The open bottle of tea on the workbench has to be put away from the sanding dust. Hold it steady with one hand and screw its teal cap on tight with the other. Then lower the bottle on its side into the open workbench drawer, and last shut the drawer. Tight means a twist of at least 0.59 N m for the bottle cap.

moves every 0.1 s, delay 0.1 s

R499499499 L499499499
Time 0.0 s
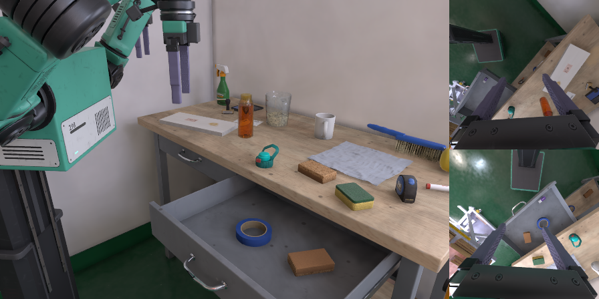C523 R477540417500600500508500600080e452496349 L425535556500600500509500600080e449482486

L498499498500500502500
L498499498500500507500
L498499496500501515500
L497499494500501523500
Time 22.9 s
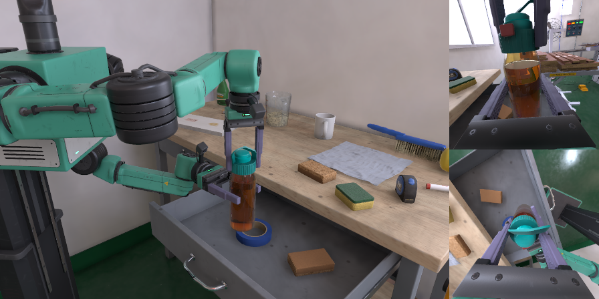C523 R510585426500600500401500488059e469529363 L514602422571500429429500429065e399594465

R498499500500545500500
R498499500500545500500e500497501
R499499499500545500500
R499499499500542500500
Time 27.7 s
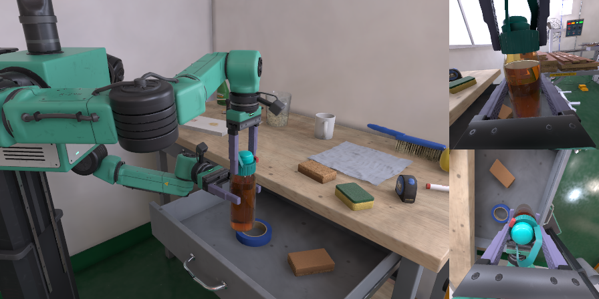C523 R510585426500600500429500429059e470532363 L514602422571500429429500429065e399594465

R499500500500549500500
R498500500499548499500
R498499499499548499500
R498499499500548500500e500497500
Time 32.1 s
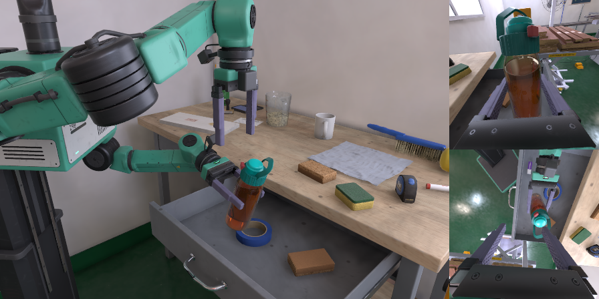C523 R504560409501600500569499572080e463517348 L516605420565536433428500430065e407596476

R488498469499486500500 L506508500526499526500e566496497
R492499481500491500500 L505506501525499526500e576485504
R495499492500496501500 L503506502525500525500e577474507
L498506505525501524500e570466503
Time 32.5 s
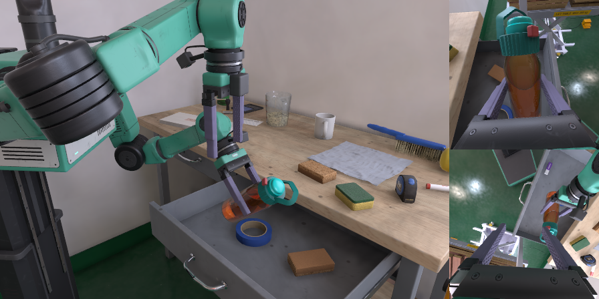C523 R499560395501600501553499585080e456518336 L519609419543579456429499429065e434594475

L482507511524503522500e552468505
L468510515521505520500e533475509
L468519514515505514500e516485511
L476529509509504509500e506492511
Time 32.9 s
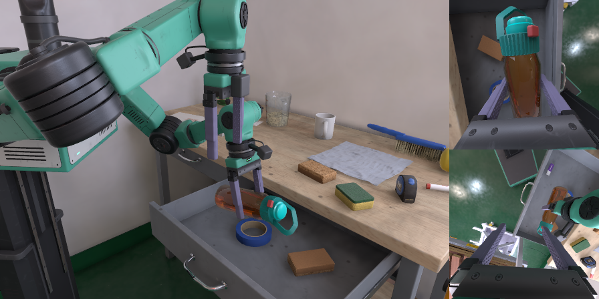C523 R499560394500600500552500585080e456518336 L513614423512598488427500432065e456581478

L486537504e503495512
L495542501e502496510
L499543500500500501500e499500503
L499542500
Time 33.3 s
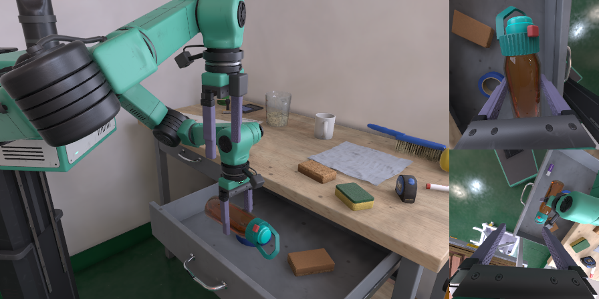C523 R499559395500600500552500585080e456518336 L507631426504600496425500434065e458579483

L498542499
L498540498
L498530498
L498519499
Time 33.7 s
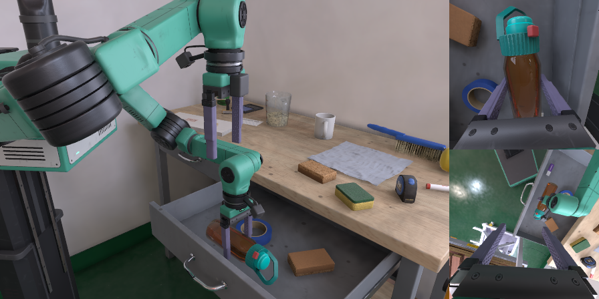C523 R499560395500600500552500585080e456518336 L507650426503600497425500434065e456581481

L499510499
L499504499
hold
hold
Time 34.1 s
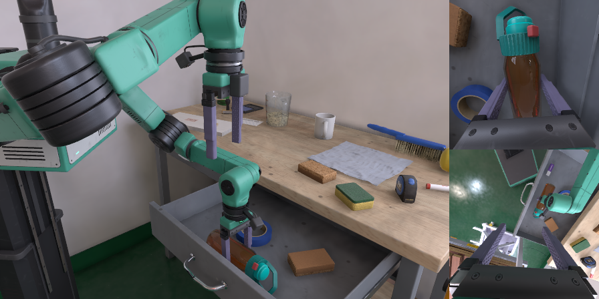C523 R499560395500600500552500585080e456518336 L507656426503600496425500434065e455582480

hold
hold
L499498500
hold
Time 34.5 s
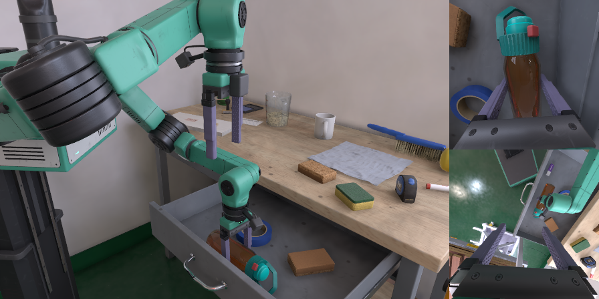C523 R499560394500600500552500585080e456518336 L507657426503600496425500434065e455582480

R499499501
hold
hold
hold
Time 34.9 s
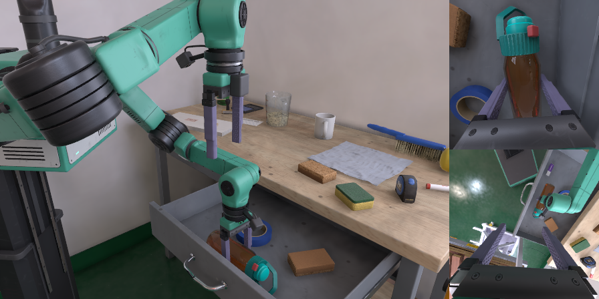C523 R499560395500600500552500585080e456518336 L507657426503600496425500434065e455582479

L499498500
L499500500500500500515
L499500500
hold
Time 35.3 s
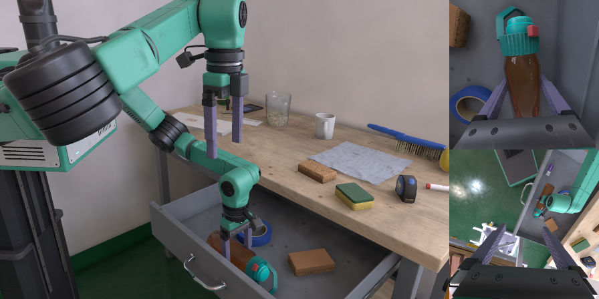C523 R499559395500600500552500585080e456518336 L507657426503600496425500434065e455582479

hold
L498498501
L498492501
L499484500
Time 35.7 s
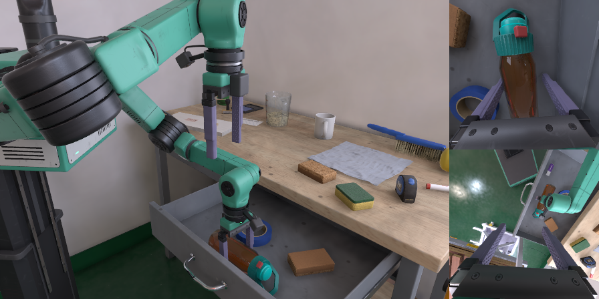C523 R499560395500600500552500585080e456518336 L507657426503600496425500434080e455582479

L499471500
R498499500 L499460501
L499452501
L496451501501502500460
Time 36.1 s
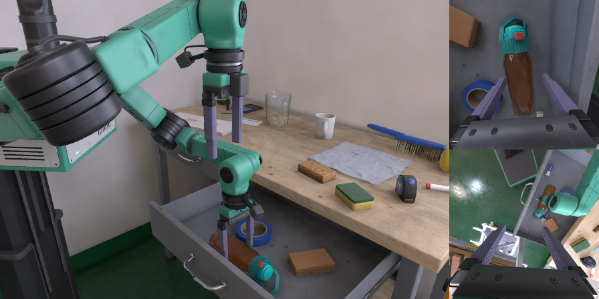C523 R499559395500600500552500585080e456518336 L507645426504600495425500434080e456580483

L484462501504512500460e510488509
L469476502508524500460e508488511
L457488504511534500500e508486512
L449496505513541500500e508487509
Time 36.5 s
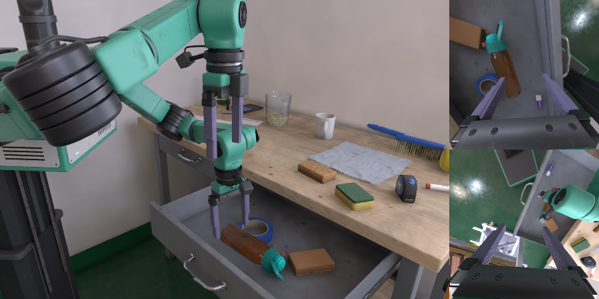C523 R499560395500600500552500585080e456518336 L500629426504600500414504449080e460576487

L446499505514543500500e511486504
L446499504515543500460e516481498
L448501504514543500460e518479490
L452504503514541501500e518481483
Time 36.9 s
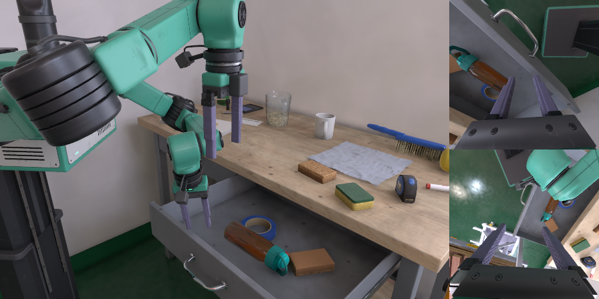C523 R499559395500600500552500585080e456518336 L479628428512598516401510509040e464569490

L466516503512535501500e512490480
L481528502510529500500
L491535500508523500500
L496534499506519500500
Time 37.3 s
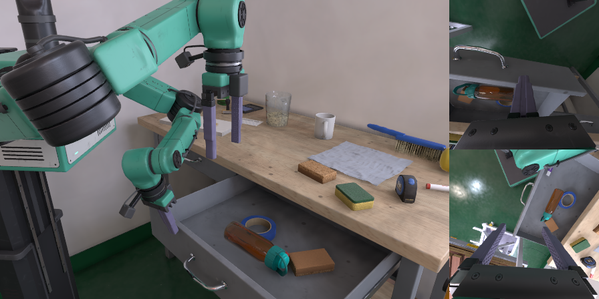C523 R499559394500600500552500585080e456518336 L464635429523594524420505559000e469565483

L499525499504513500500
L499515500502508500500
L499507500
hold
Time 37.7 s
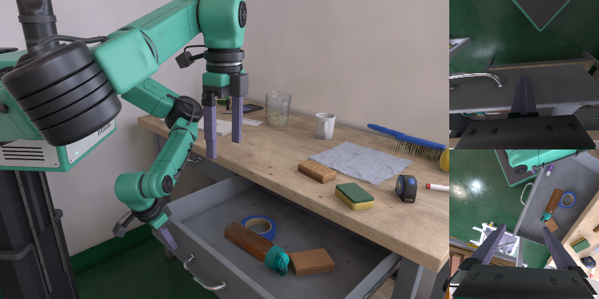C523 R499559395500600500552500585080e456518336 L463646428528592525434500575000e468568478

hold
hold
L501499502
L503499504
L506499507501500499500
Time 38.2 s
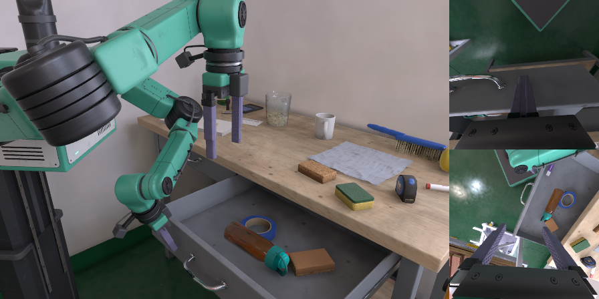C523 R499559395500600500552500585080e456518336 L464647428528593525434500575000e468568478

L510500510502500497500
L514500513503500496500
L518499517504500496500
L525499522505500495500
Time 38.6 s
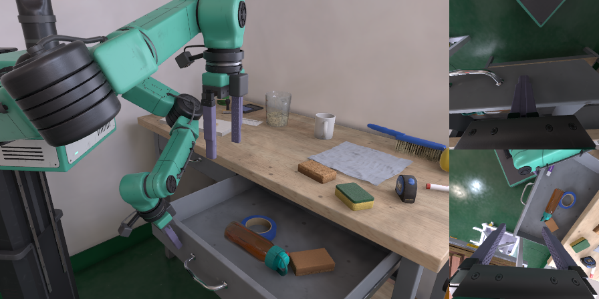C523 R499559394500600500552500585080e456518336 L467647432531591527435500576000e469566480

L527499524505500494500
L528499525505499494500
L528499525505500494500
L527499525505500494500
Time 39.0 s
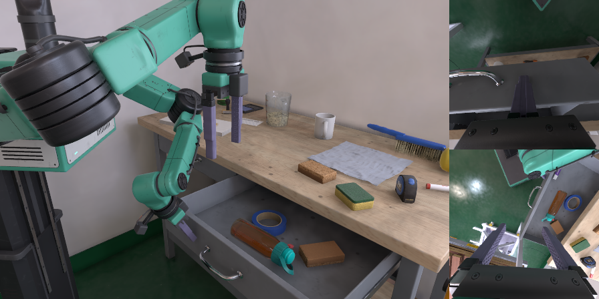C523 R499559395500600500552500585080e456518336 L477647440537587532434500575000e470563484

L526498524505500494500
L526498524505500494500
L527498525505499493500
L528498525505499493500
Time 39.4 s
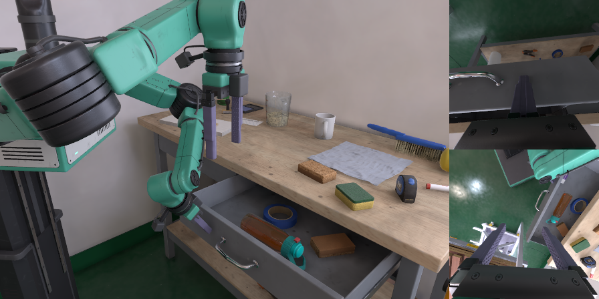C523 R499559394500600500552500585080e456518336 L488647449543582537435500576000e470560488

L527498525506500494500
L527498525506500494500
L526498524505500494500
L527498524505500494500
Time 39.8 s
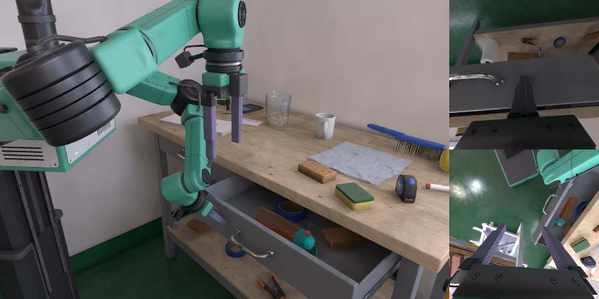C523 R499559395500600500552500585080e456518336 L499647459549576543435500576000e470558491

L527498524505499494500
L527498525505499494500
L527498525505500494500
L527498525505500494500
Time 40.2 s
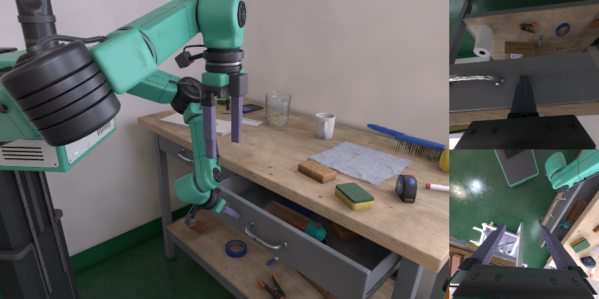C523 R499559395500600500552500585080e456518336 L509647468554569548434500575000e470557493

L527498524505500494500
L527498524505500494500
L527498524505500494500e503499494
L527498524505500494500
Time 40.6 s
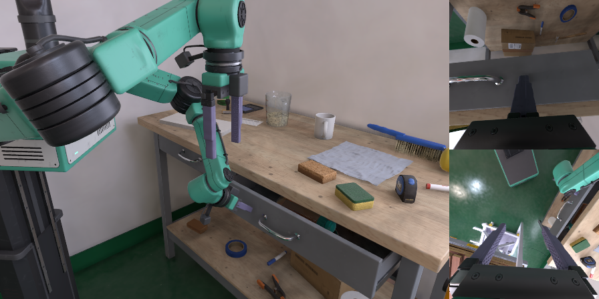C523 R499559395500600500552500585080e456518336 L520647477560561552435500576000e470557493

L526498524505500494500
L525498523505500494500
L523498522505500494500
L520498519504500495500
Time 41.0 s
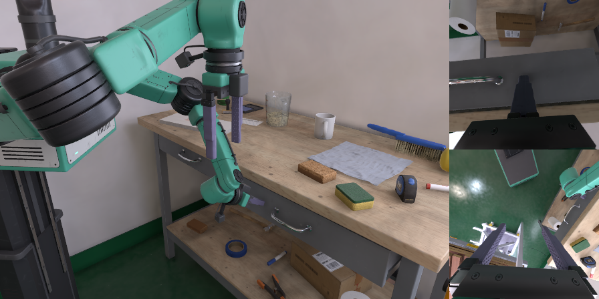C523 R499559394500600500552500585080e456518336 L531647487564553556434500576000e471557491

L516498516
L512499512501500498500
L508499509
L504499504
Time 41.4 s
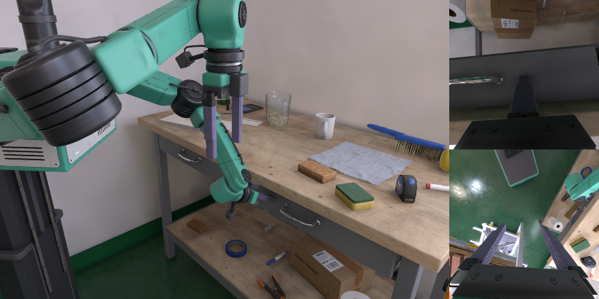C523 R499559395500600500552500585080e456518336 L538647494567547558434500575000e471559490

L503498503
L504498503
L504498504
hold
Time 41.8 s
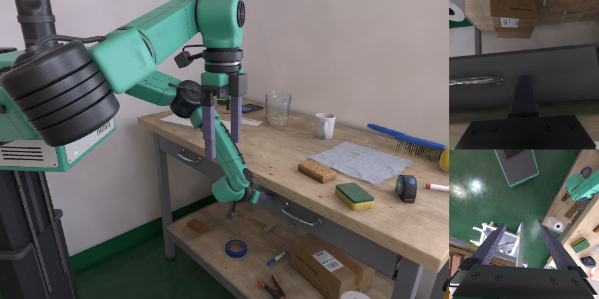C523 R498559394500600500552500585080e456518336 L539647494566547558434500576000e470559490

hold
L499498500
L493498494
L481499483
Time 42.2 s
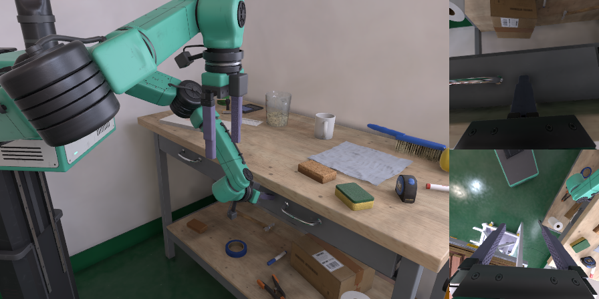C523 R499559394500600500552500585080e456518336 L539647494567547558434500575000e470559490

L469499474500500500540
L464499470501500500540
L465499470501500500540e502504486
L472499476500499500540e504501484
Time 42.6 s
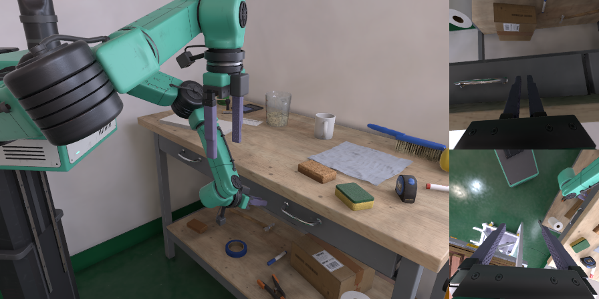C523 R499559395500600500552500585080e456518336 L529647485567547558435500576028e471559489

L481499484500499500540e503501487
L490500492
hold
hold
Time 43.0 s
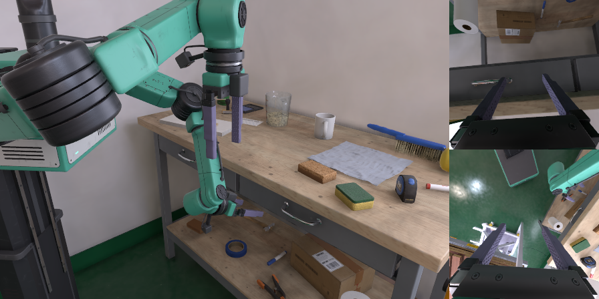C523 R499559395500600500552500585080e456518336 L520647477566547558434500575080e472559484

hold
hold
hold
hold
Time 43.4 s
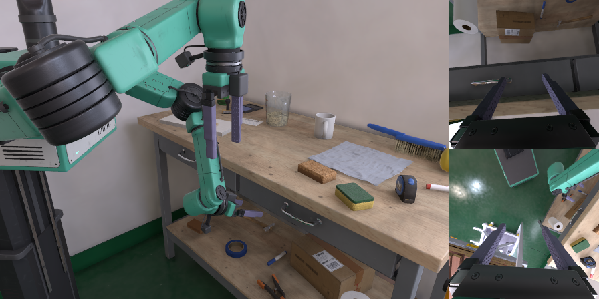C523 R499559395500600500552500585080e456518336 L520647477566547558434500575080e472559484

hold
hold
hold
hold
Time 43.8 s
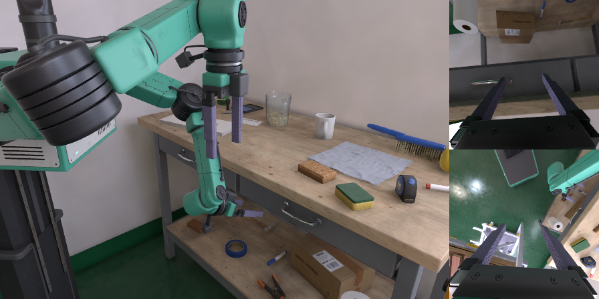C523 R499559395500600500552500585080e456518336 L520647477566547558434500575080e472559484

hold
hold
hold
hold
